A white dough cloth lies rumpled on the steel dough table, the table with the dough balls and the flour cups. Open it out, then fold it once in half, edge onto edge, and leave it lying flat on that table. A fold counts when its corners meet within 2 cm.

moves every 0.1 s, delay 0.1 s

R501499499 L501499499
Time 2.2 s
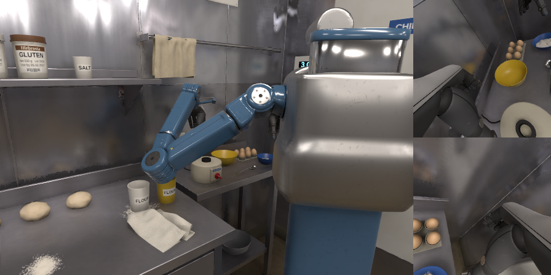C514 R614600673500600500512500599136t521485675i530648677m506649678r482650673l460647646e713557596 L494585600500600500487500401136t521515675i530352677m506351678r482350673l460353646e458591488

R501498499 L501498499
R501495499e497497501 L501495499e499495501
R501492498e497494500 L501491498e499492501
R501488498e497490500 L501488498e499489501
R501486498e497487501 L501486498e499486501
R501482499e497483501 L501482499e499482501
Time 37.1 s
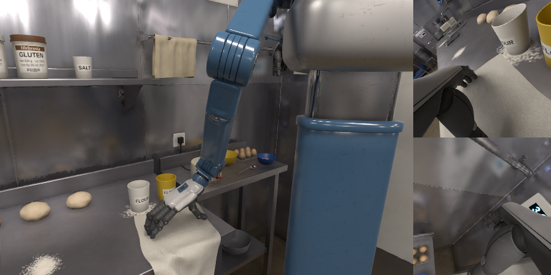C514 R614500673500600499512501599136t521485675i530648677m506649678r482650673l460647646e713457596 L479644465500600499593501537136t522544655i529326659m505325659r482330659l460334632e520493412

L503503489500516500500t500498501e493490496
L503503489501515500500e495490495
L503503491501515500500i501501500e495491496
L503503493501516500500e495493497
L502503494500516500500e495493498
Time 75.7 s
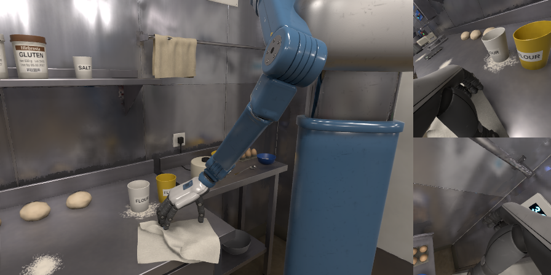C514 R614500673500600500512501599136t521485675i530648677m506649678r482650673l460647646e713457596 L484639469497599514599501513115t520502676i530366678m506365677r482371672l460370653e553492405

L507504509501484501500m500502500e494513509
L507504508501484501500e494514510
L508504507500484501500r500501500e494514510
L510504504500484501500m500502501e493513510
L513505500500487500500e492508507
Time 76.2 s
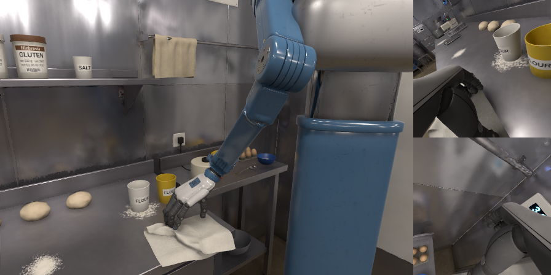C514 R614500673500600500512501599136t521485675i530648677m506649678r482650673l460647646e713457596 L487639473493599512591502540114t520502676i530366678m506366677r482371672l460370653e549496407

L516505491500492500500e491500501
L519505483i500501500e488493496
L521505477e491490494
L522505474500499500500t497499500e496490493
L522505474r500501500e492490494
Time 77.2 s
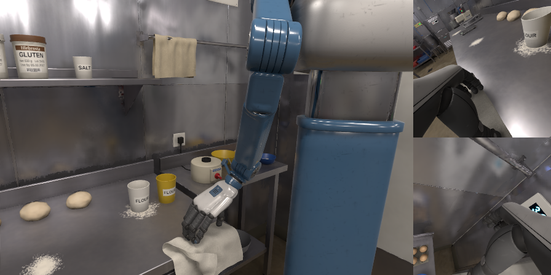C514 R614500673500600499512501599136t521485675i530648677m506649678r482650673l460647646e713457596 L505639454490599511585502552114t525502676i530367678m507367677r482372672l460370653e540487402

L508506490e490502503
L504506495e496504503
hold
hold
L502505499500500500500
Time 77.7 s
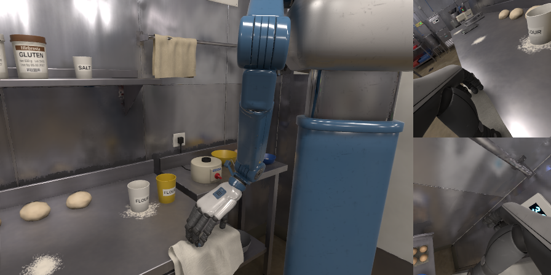C514 R614500674500600499512501599136t521485675i530648677m506649678r482650673l460647646e713457596 L507639451491599511585502553114t525502676i530367678m507367677r482372672l460370653e535485402

hold
hold
hold
hold
hold
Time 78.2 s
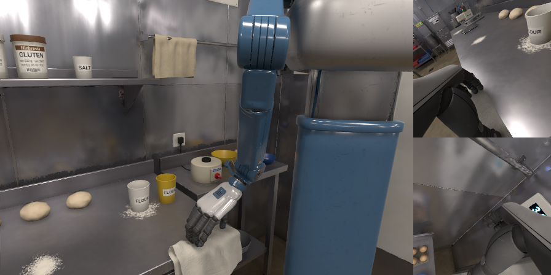C514 R614500673500600499512501599136t521485675i530648677m506649678r482650673l460647646e713457596 L507638451491599511585502552114t525502676i530367678m507367677r482372672l460370653e535485402

hold
hold
hold
hold
hold
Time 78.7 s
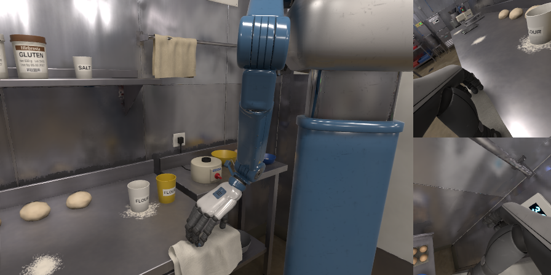C514 R614500674500600499512501599136t521485675i530648677m506649678r482650673l460647646e713457596 L507638451491599511585502552114t525502676i530367678m507367677r482372672l460370653e535485402

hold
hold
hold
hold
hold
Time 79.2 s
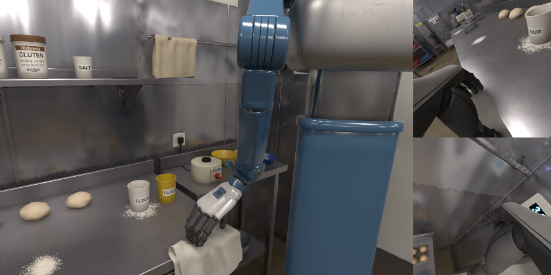C514 R614500674500600499512501599136t521485675i530648677m506649678r482650673l460647646e713457596 L507638451491599511585502552114t525502676i530367678m507367677r482372672l460370653e535485402

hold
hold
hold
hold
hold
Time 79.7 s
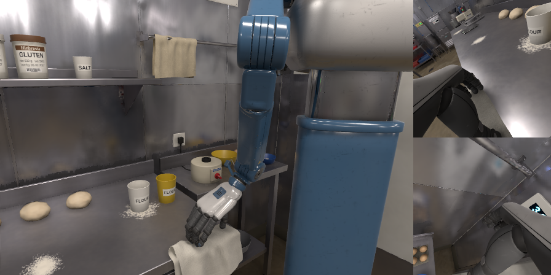C514 R614500674500600499512501599136t521485675i530648677m506649678r482650673l460647646e713457596 L507638451491599511585502552114t525502676i530367678m507367677r482372672l460370653e535485402

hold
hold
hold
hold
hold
L493506507l501503501e485508507
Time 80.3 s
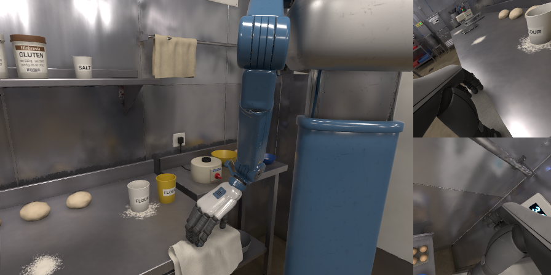C514 R614500674500600499512501599136t521485675i530648677m506649678r482650673l460647646e713457596 L507638451491599511585502552114t525502676i530367678m507367677r482372672l460370653e535485402

L485506515r500499500l501501501e467510513
L477506523t498501500i500497500m500497500r500493500l501496499e453511519
L474506525t501499501i500499500m500498501l500493498e458511521
L473506525t501501501i500496500m500494501r500490500l499491496e471511518
L474505525t502497501i500499500m501497501r500496500l499495498
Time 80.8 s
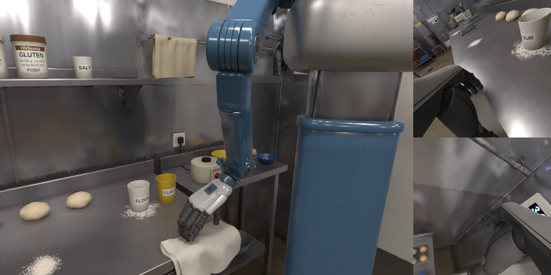C514 R614500673500600500512500599136t521485675i530648677m506649678r482650673l460647646e713457596 L499638459491599510585502553119t520506676i530365678m505366677r482366672l461366652e519487408

L475505525t503499501i500497500m501494501r500496500l499494497
L475505525501501501500l500496498
L475505524i500498500m501495501
L475505524t504499501i500499500m501495501r500499500l499496498
L475505524t504500501i500499500m501494501
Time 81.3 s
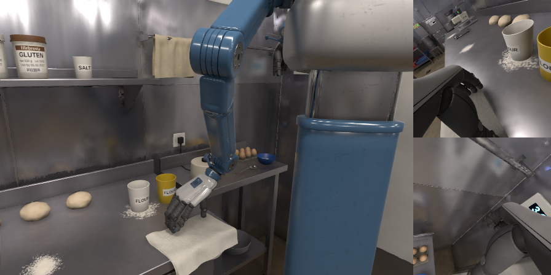C514 R614500673500600500512501599136t521485675i530648677m506649678r482650673l460647646e713457596 L487638470491599510585502552124t520507676i530361678m505362677r482360672l461363651e510490414

L474505525501501501500t504501501i500499500r500499500l499496498
L474505524t503501500m501495501
L474505523t503502500m501494501r500499500e496514513
L475505523t502502499e513519508
L478505521m501494500e525523504
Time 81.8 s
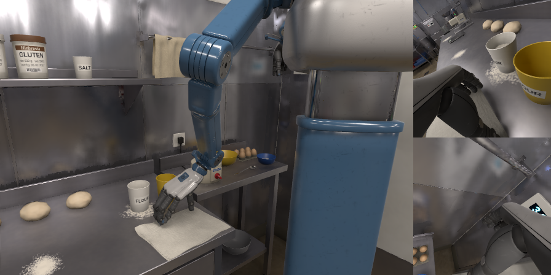C514 R614500674500600499512501599136t521485675i530648677m506649678r482650673l460647646e713457596 L473638483492599510586502552125t522506677i530359678m506360678r482359673l461363651e504493420

L482505517t502503499e525522504
L487505512t501504499e519517505
L493505506e512511504
Lt501504499
hold
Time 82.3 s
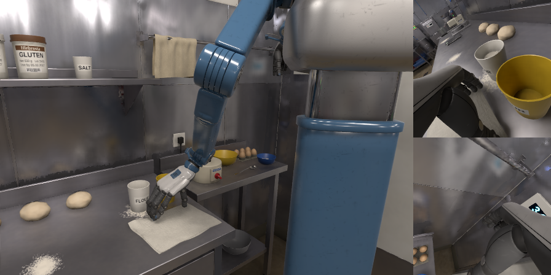C514 R614500673500600500512501599136t521485675i530648677m506649678r482650673l460647646e713457596 L466639490492599510586502552127t522507677i530359678m506359678r482359673l461363651e512500421

Lm500495500
L500503501t501504500
L500495501e507501497
L500484501e515498491
L501473500t500501500i500501500r500501500e522495486
L504465498t499499500i500498500m500503500r500498500l499495498e525492483
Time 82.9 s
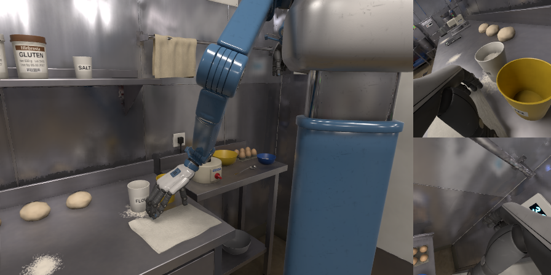C514 R614500674500600499512501599136t521485675i530648677m506649678r482650673l460647646e713457596 L466636491492599511586502552133t522511676i530359678m506354678r482359673l461362651e515500419

L511462496t499498500i500498500e522487482
L519461496t499501500i500496500m500501500r500496500l500495497
L529462495i500498500
L538465495
L542466495t500502500i500498500m500497500r500497500
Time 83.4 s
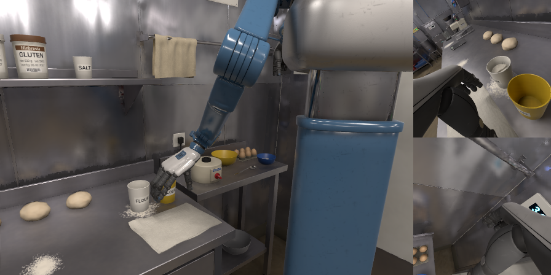C514 R614500673500600499512501599136t521485675i530648677m506649678r482650673l460647646e713457596 L473617489491599510586502552134t521512676i530355678m506356678r482355673l461357648e525492409

L543468495i500499500m500498500r500498500l500501501
L539471495t500503499i500497499m500496500r500497500l500499500
L533475496t500501500i500499500m500499500r501499500l500498499
L525481496t500502499i500498499m500497500r501498500l500497498
L517487496i500499500e519494494
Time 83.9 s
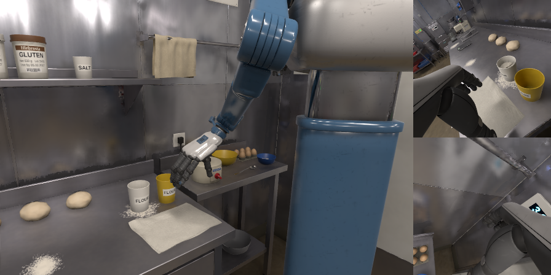C514 R614500673500600499512501599136t521485675i530648677m506649678r482650673l460647646e713457596 L493601487491599511586503552136t521514676i530353677m506352678r482352673l461355647e538483401

L508493497e515499498
Lt500501500
L501499500l499496498
L501499499
hold
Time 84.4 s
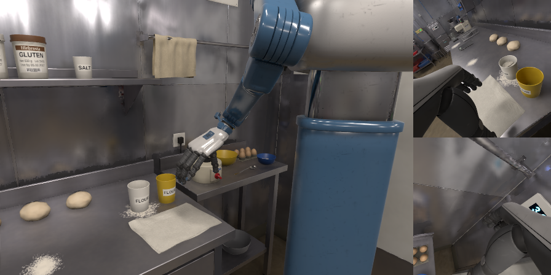C514 R614500673500600499512501599136t521485675i530648677m506649678r482650673l460647646e713457596 L498598487491599511586502552136t521516675i530352677m506351678r483350673l461357648e543481399

hold
hold
hold
hold
hold
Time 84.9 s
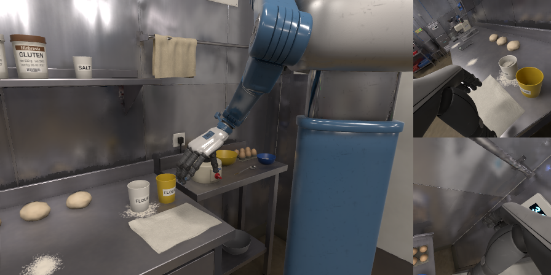C514 R614500673500600499512501599136t521485675i530648677m506649678r482650673l460647646e713457596 L498598487491599511586502552136t521516675i530352677m506351678r483350673l460353646e543481399

hold
hold
hold
hold
hold
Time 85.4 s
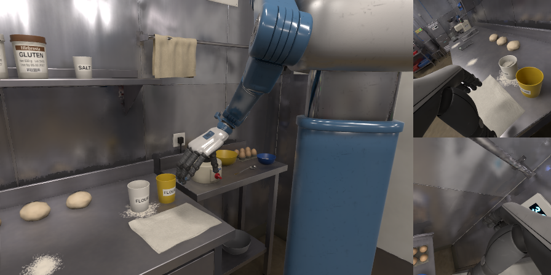C514 R614500673500600499512501599136t521485675i530648677m506649678r482650673l460647646e713457596 L498598487491599511586502552136t521516675i530352677m506351678r483350673l460353646e543481399

done
